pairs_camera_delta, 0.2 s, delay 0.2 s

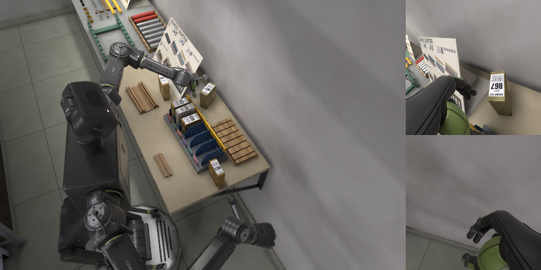R 193 357 1059, 0 58 81, 98 -17 12, 26, tips 15 26 125, 24 67 125, 6 67 125, -10 40 66, -22 39 59. L -41 -238 1600, 17 55 82, -4 83 -55, 68, tips 15 -5 124, 23 -88 125, 6 -88 125, -10 -40 66, -22 -39 60. Base. Camera 1326, 1 -59 -81

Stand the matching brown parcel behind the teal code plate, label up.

R: position x=+0 y=+1 z=+1 rotation rx=+0.0 ry=-0.1 rz=+0.1 grip=-1 thumb thumb_x=+0 thumb_y=+0 thumb_z=+0 index index_x=+0 index_y=+1 index_z=+0 middle middle_x=+0 middle_y=+0 middle_z=+0 ring ring_x=+0 ring_y=+0 ring_z=+0 little little_x=+0 little_y=+0 little_z=+0 | L: position x=+36 y=-24 z=+18 rotation rx=+0.5 ry=-13.5 rz=-25.2 grip=-2 thumb thumb_x=+0 thumb_y=-1 thumb_z=+0 index index_x=+0 index_y=+1 index_z=+0 middle middle_x=+0 middle_y=+1 middle_z=+0 ring ring_x=-1 ring_y=+0 ring_z=+0 little little_x=+0 little_y=+0 little_z=+0 | base forward=+0 left=+0 turn_left=+0.0
